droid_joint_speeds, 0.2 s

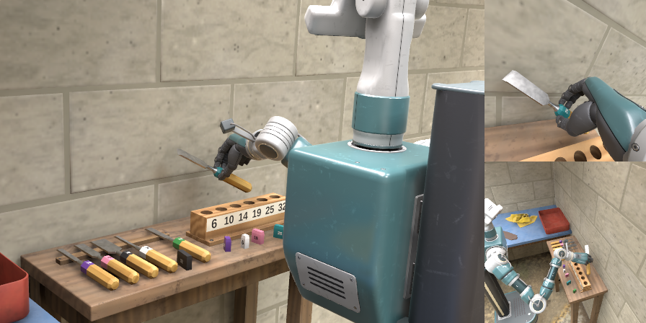R joints 40 42 -26 117 12 -83 69, 629 -225 130, 54 11 -84, 75 -51 42, 19, tips 15 30 124, 24 63 125, 6 64 125, -10 42 56, -22 42 51. Torso joints 555. Base. Camera -448 724 502, 71 -67 -24, -68 -74 5

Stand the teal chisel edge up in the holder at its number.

[-0.40, -0.11, 0.34, 0.36, -0.67, -0.11, 0.89, 0.96, 0.000, 0.000, 0.000, 0.000, 0.000, 0.000, 0.000, 0.000, 0.000, -0.002, 0.006, -0.004, 0.000, 0.000, 0.000, -0.001, 0.000, 0.000, 0.00]
